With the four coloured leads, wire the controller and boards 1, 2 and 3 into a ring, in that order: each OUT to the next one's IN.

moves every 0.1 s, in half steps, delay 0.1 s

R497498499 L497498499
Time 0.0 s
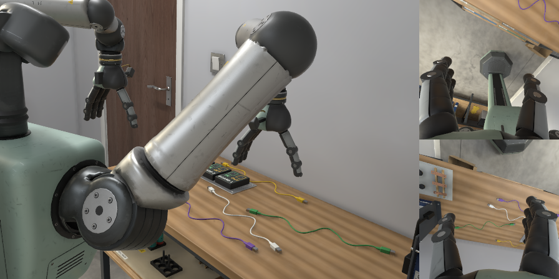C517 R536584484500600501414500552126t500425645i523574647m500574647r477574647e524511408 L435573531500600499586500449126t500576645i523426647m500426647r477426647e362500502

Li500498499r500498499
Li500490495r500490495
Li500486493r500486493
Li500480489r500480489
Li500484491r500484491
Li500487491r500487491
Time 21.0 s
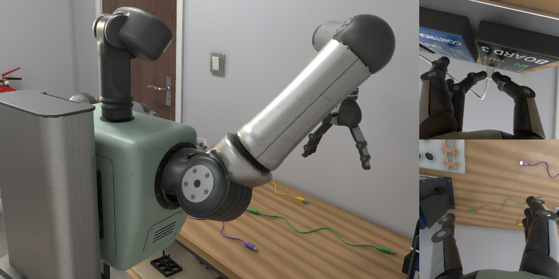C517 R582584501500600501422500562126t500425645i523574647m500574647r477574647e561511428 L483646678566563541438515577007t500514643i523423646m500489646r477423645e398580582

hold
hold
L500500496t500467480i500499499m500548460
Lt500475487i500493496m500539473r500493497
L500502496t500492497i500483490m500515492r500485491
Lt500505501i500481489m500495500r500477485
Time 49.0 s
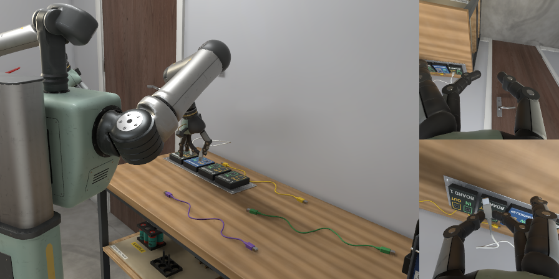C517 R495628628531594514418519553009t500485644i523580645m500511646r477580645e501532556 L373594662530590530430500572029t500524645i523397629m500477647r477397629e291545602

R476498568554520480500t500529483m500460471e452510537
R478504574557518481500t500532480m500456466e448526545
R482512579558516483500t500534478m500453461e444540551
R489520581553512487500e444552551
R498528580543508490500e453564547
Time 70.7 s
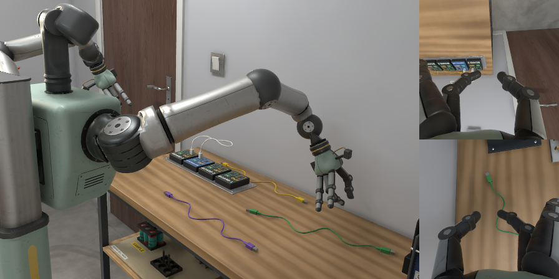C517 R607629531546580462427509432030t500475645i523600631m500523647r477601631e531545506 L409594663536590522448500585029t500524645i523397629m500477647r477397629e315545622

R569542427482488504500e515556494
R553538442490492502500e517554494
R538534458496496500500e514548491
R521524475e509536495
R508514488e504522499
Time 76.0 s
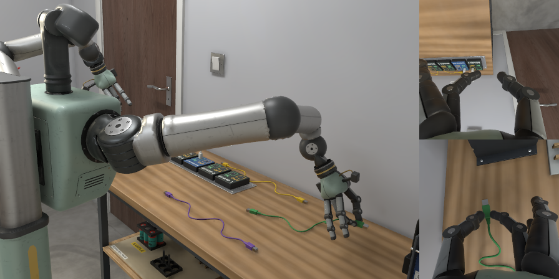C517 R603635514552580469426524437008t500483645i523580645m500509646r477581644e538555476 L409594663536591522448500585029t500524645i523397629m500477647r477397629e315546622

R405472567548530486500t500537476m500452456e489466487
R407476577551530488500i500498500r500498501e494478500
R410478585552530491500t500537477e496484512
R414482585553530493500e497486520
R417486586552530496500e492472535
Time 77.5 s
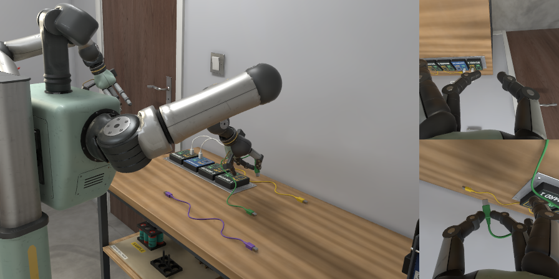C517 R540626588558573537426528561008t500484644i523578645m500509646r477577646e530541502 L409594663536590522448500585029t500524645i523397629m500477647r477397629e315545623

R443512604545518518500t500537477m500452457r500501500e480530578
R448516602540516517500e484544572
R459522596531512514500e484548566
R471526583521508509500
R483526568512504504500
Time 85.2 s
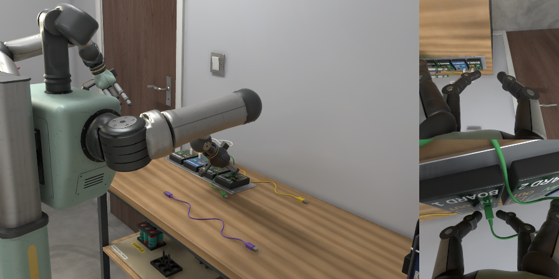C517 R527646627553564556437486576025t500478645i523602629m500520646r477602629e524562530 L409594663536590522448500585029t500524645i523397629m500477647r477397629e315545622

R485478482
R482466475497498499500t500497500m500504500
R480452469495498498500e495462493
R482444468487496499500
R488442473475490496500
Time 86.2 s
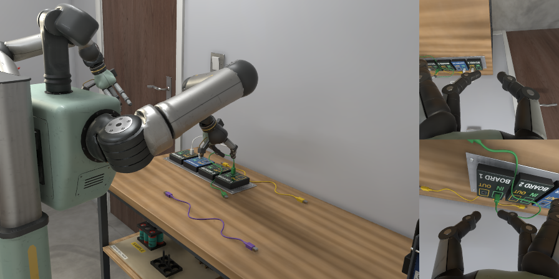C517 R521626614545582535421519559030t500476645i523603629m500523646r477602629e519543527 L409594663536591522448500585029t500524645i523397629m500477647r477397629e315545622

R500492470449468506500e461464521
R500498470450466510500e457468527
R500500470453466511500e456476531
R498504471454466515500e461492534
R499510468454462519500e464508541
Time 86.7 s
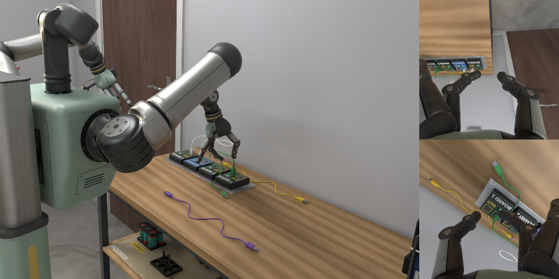C517 R520625606532595505407531519030t500476645i523603629m500523646r477602629e508532533 L409594663536590522448500585029t500524645i523397629m500477647r477397629e315545622

R499518468454462521500e464518545
R499522468458462524500
R499530468462466525500
R499540468468470523500
R498544471477478517500
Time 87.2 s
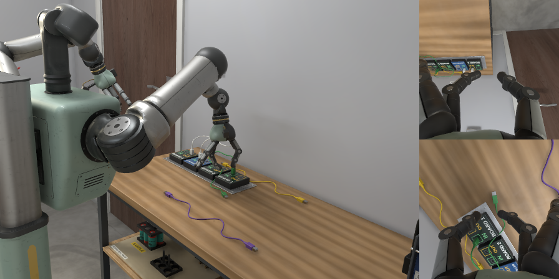C517 R519631598515596476403509477030t500476645i523603629m500523646r477602629e499537544 L409595663536590522448500585029t500524645i523397629m500477647r477397629e315545622

R498542477485486512500
R498534484494492507500
R500524489
R500512494500500500500
hold
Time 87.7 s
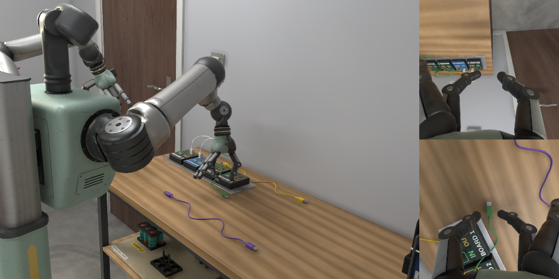C517 R519641594510594468406499467030t500476645i523603629m500523646r477602629e498544548 L409594663536590522448500585029t500524645i523397629m500477647r477397629e315545622

hold
hold
hold
R500510496500502500500
R500522494
R500534494500504500500
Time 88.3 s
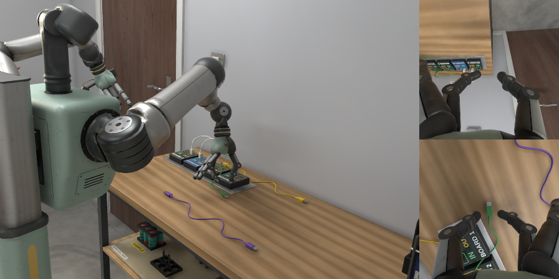C517 R519642594510594467405499468030t500476645i523603629m500523646r477602629e498545549 L409594663536590522448500585029t500524645i523397629m500477647r477397629e315545622

R500540494
R502538493500502500500
R500530496
R499524496
R499520496
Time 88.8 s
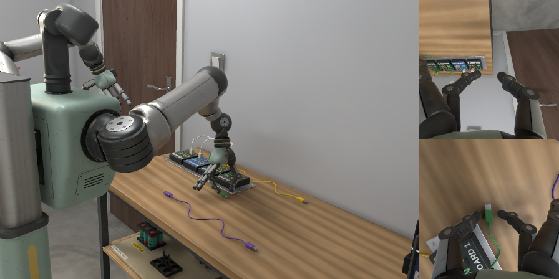C517 R519652593509594467405498470030t500476645i523603629m500523646r477602629e500551550 L409595663536590522448500585029t500524645i523397629m500477647r477397629e315545622

R499514498
R501510497
hold
Rt500498501
hold
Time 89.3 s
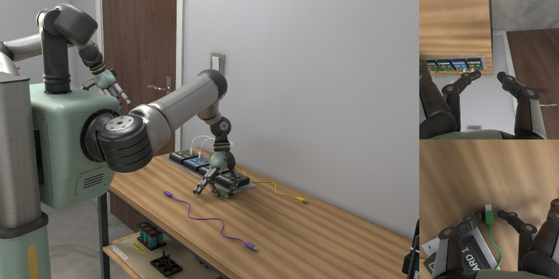C517 R519654593510594467405500470029t500477644i523603629m500523646r477602629e501553550 L408594663536590522448500585029t500524645i523397629m500477647r477397629e315545623

hold
Rt500499501m500499500
R499508496t500503501m500496500
hold
R497510497t500503501m500496501
Rt500504500m500496500
Rt500504500m500495500
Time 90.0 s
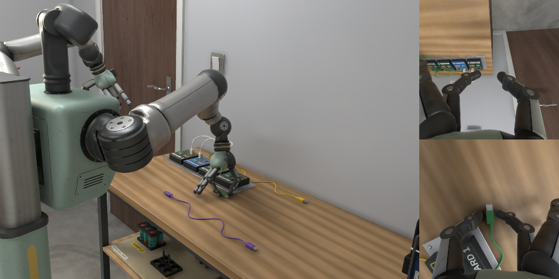C517 R519654593511594467404500470023t500479645i523603629m500520647r477602629e501553550 L409594663536590522448500585029t500524645i523397629m500477647r477397629e315545623

Rm500494500
Rt500504500m500495500
Rt500504500m500495500
Rm500495500
Rt500505500m500495500
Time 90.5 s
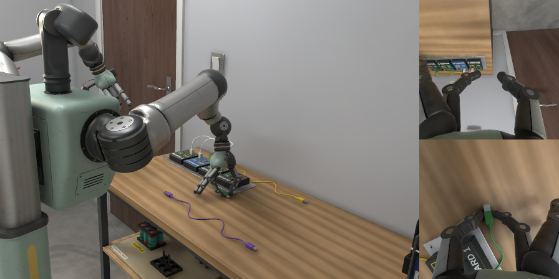C517 R520654593511594467404501470015t500480645i523603629m500513647r477602629e501553550 L409594663536590522448500585029t500524645i523397629m500477647r477397629e315545623

R493508494m500495500
R493504494t500501500m500498499
R494496496500500504500t500516493i500497503m500478488r500498501
R490482495500508504500t500530484i500494505m500461471r500496504
R486468497501518502500t500534481m500457465r500494505
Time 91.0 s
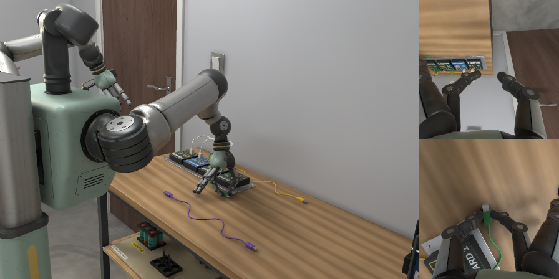C517 R518654593509594467404499471010t500481645i523602630m500508646r477601631e501553550 L409595664536591522448500585029t500524645i523397629m500477647r477397629e315546622

R470468500503536501500t500527486i500494505m500463474r500494505e497490499
R454478502502554499500t500520491i500494505m500470482r500494505e494492502
R443486502500568500500t500518492i500493505m500473484r500494505e496494501
R437490504500572500500t500522490i500493505m500468480r500493505e507500495
R433498503500574500500t500525487i500493504m500463474e520504486
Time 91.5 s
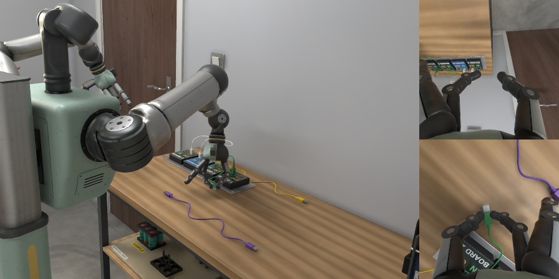C517 R507648594494594468401499517008t500483644i523592638m500509646r477593637e501549549 L409595663536590522448500585029t500524645i523397629m500477647r477397629e315545622

R430504502500576500500t500529484i500493504m500459469e537516478
R433506503500570500500t500532482i500494504m500456464r500497502e542528476
R439510503501562502500t500534478i500493504m500453458r500497502e538528477
R460514500501546502500t500534479e525516482
R480516499499528503500i500498501
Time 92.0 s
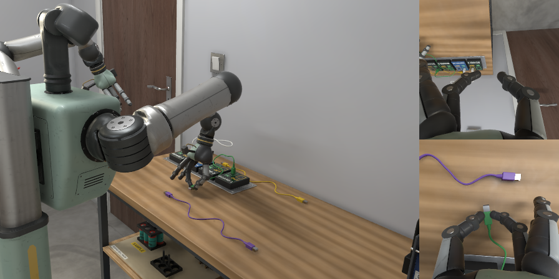C517 R489650596475594477430499572008t500483643i523583643m500509646r477587641e510553543 L409594663536590522448500585029t500524645i523397629m500477647r477397629e315545622

R499516498501512502500t500532482i500499500m500454462
R509518497500504500500t500527486i500497501m500459470r500499501
R511514494t500521490i500495502m500466478r500497502
R507508495t500514494m500476487r500498501
R506502498t500505498i500501500m500491496r500499500
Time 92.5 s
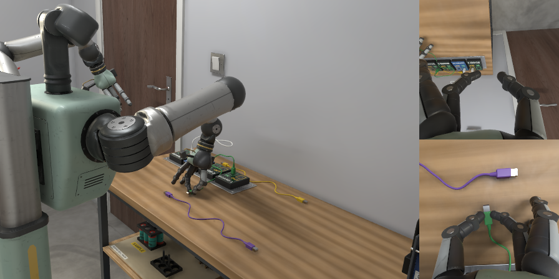C517 R490654596473594479437499578008t500483643i523578645m500509646r477585643e513556541 L409594663536590522448500585029t500524645i523397629m500477647r477397629e315546622

Rt500501500i500503499m500499500r500499500
Rt500500499m500501500r500498501
Rr500500501
Rt500499499m500500499r500503499
Rt500497500m500501499
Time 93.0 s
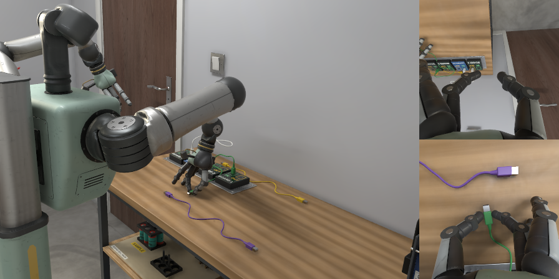C517 R490654596473594480437499577013t500481643i523580645m500512647r477582644e513556541 L409594663536590522448500585029t500524645i523397629m500477647r477397629e315546622

R499500496t500492501i500508495m500508499r500510493
Rt500489501i500512493m500513499r500510493
Rt500493501i500513492m500510500r500517487
Rt500497501i500513491m500506501r500513490
Ri500511492
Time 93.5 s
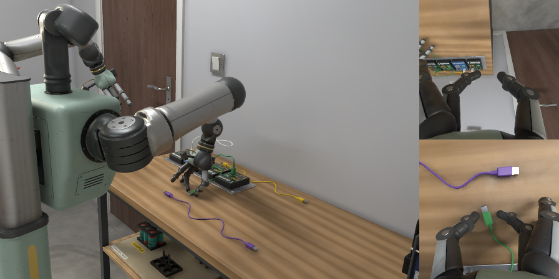C517 R490655596473594479437499578032t500473644i523592638m500522646r477596635e513556541 L409595663536590522448500585029t500524645i523397629m500477647r477397629e315546622

Rt500502501i500509493
Rt500503500
Rr500501499
Ri500501499
Ri500501499
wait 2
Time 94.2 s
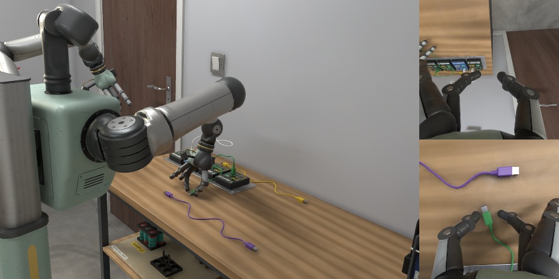C517 R490655596473594479437499577031t500475645i523601630m500523647r477602629e513556541 L409595663536590522448500585029t500524645i523397629m500477647r477397629e315546622

R504496499497502503500
R507492502495502508500
R513494506488504515500i500502498
R518496508484506521500
R512502508487506518500
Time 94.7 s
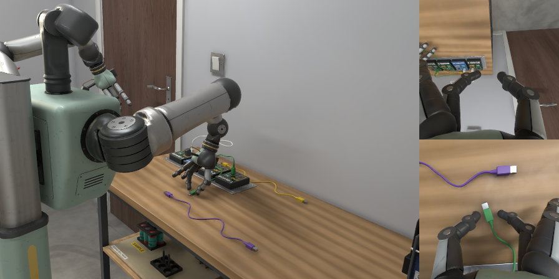C517 R492654597465590474439499579031t500475645i523601630m500523647r477602629e510558544 L409594663536590522448500585029t500524645i523397629m500477647r477397629e315546622

R506510504
R502512499
R500508496500500500500
hold
Rt500500501
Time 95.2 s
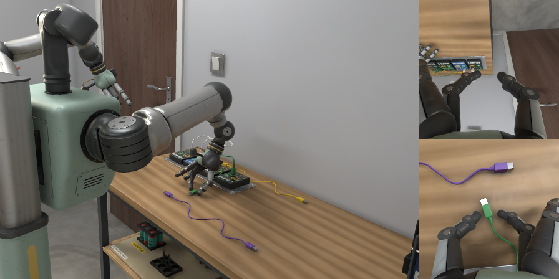C517 R493655599459587471440499580030t500476644i523601631m500523647r477602629e504562550 L409594663536590522448500585029t500524645i523397629m500477647r477397629e315545622

hold
hold
R499502496
R499498496t500501501i500502498m500498500
R498502494t500504500m500495500
R500506494501502502500t500505500
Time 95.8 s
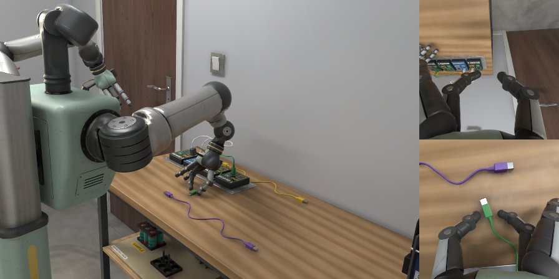C517 R493655599459587471440499580030t500476645i523601631m500523647r477602629e504561550 L409595663536591522448500585029t500524645i523397629m500477647r477397629e315546622

Rt500506500i500502498m500495500
Rm500495500
Rt500505500m500495500
Rt500506500m500495500
Rm500495500
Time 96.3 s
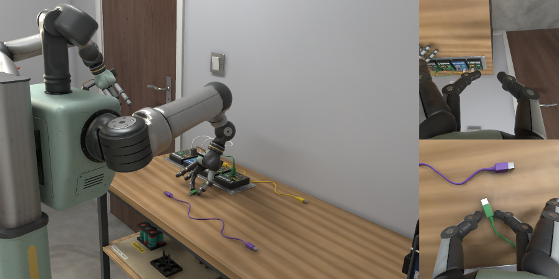C517 R494655598459586471441499581020t500479645i523600631m500516647r477602629e504562550 L409594663536590522448500585029t500524645i523397629m500477647r477397629e315546623

Rt500506499m500495500
Rt500507499m500495500
Rt500509497i500502498m500489496r500499501
Rt500524489i500499500m500469482r500495504
Rt500535479i500497503m500455463r500494505
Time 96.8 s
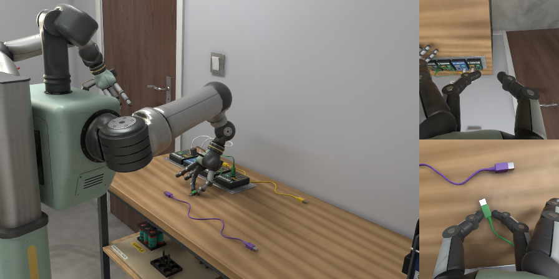C517 R494655598459586471441499581013t500481646i523600632m500511647r477602629e504562550 L409594663536590522448500585029t500524645i523397629m500477647r477397629e315546623

R497502499t500538475i500494504m500453458r500494505
R497492499t500538476i500495504m500453460r500494505
R497474499502500499500t500537477i500494504r500494505
R500456500503500497500t500532482i500493504m500458468r500493505
R500438506508500493500t500527486i500493504m500463475r500493504e498446488
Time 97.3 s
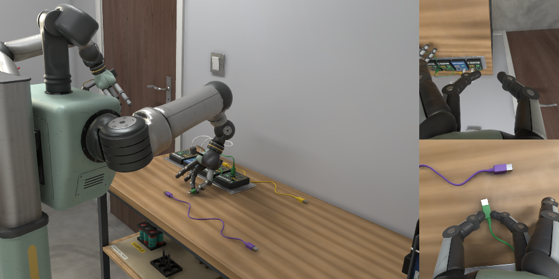C517 R493653599459586471441499581008t500484644i523593637m500509645r477594636e505560549 L409595664536591522448500585029t500524645i523397629m500477647r477397629e315546622

R499430515512500487500t500522490i500493504m500470482r500493504e502434478
R497428527521502477500t500518493i500493504m500476487r500493504
R496434540531502467500i500493504r500493504
R495442549537502461500r500493504
R495454555540502458500
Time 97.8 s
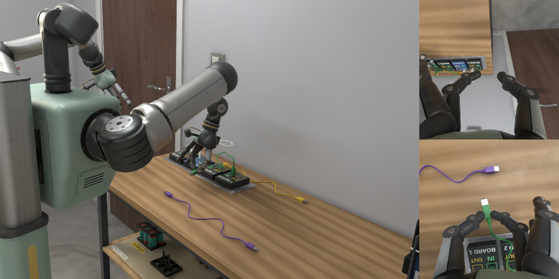C517 R493635606475596486441496581009t500483645i523582643m500510646r477584642e507544542 L409594663536590522448500585029t500524645i523397629m500477647r477397629e315545622

R496466557542502457500t500521490m500473484
R496474557540502459500
R498482558540504459500t500525488m500468480
R501488559538504458500t500528485m500463475
R501494561538502458500t500531483m500459470
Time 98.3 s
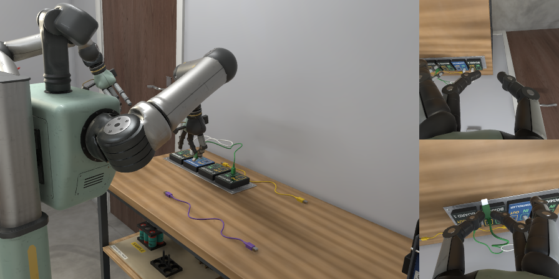C517 R493627623514596522441490580009t500483645i523580645m500510646r477579645e505536539 L409594663536590522448500585029t500524645i523397629m500477647r477397629e315545623

R503500567539502456500t500527486m500463475
R507508572539502456500t500531483m500459470
R513516574540502458500t500534480m500456465
R517524575534502464500t500536477m500453459
R521532573526502471500e469584550
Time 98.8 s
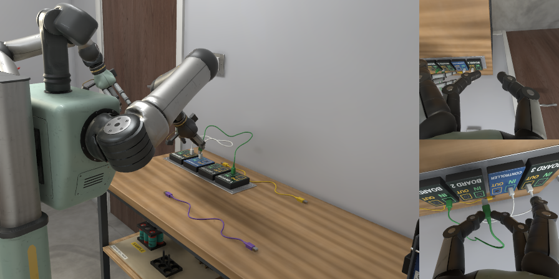C517 R495627643549570552438486578008t500484644i523580645m500510646r477579645e492539550 L409595663536590522448500585029t500524645i523397629m500477647r477397629e315545623

R525536561518502480500e496596536
R527536543509502490500e501576521
R520524525504500494500e500546511
R512514508t500534479m500454462e502528506
R504506500t500531483i500499500m500457468r500499500e504516500
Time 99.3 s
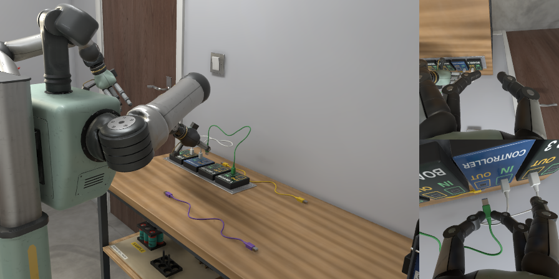C517 R501635658560554559437486577008t500484644i523580645m500510645r477579645e488557559 L409595664536591522448500585029t500524645i523397629m500477647r477397629e315545623

Rt500525487i500497501m500463476r500497501
Rt500520491i500497501m500470483r500497501
R501498497t500517493i500497501m500474486r500497501
hold
R501498497i500499500r500500499
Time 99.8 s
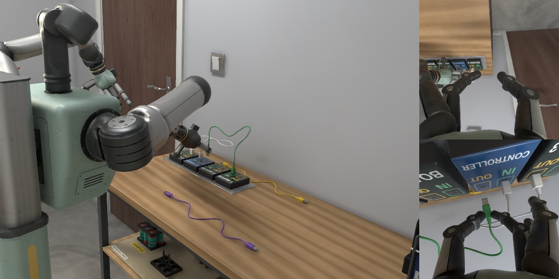C517 R502636658560553559437486576009t500484645i523576646m500510646r477576646e489559559 L409595663536590522448500585029t500524645i523397629m500477647r477397629e315545622

R499506498
R499516498i500502499r500502499
R499520498501500502500
R499520498e504524500
R499514498e506526500
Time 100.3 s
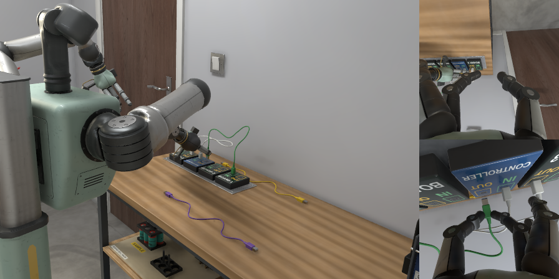C517 R501639659560554560437485576009t500483645i523577645m500510646r477577645e489561559 L409595663536590522448500585029t500524645i523397629m500477647r477397629e315545623

R499510496e505524502
R500508496
R501510497
R501508497
R500508496
